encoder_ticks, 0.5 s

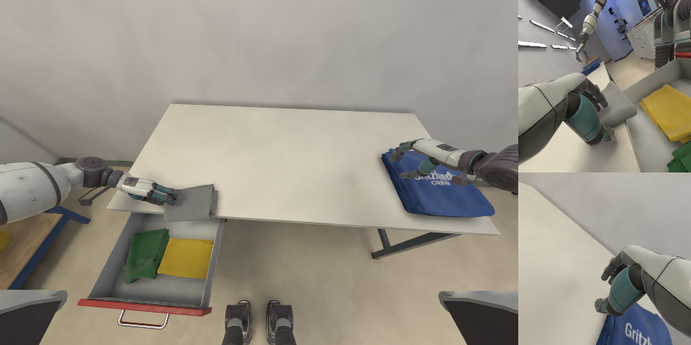R joints 66 101 -76 120 56 -17 33, 534 -518 988, 20 5 -98, 96 20 21, 46, tips 22 25 153, 30 91 154, 6 91 154. L joints 71 78 -92 96 149 -59 -114, 462 387 842, -2 -37 -93, 6 93 -37, 51, tips 22 -22 153, 30 -94 155, 6 -93 154. Torso joints 525. Base. Head 0 55. Camera 153 0 1489, 57 0 -82, 0 -100 0
2796,3192,1183,3414,2687,1851,2418,46,22,25,153,30,91,154,6,91,154,2861,2938,1007,3136,3745,1371,746,51,22,-22,153,30,-94,155,6,-93,154,525,0,0,2048,2048,2673

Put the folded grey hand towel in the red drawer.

2796,3192,1183,3414,2686,1851,2419,46,21,24,153,30,91,154,6,92,155,2866,2942,1006,3144,3723,1381,761,50,22,-22,153,30,-93,155,6,-94,154,525,0,0,2048,2048,2673
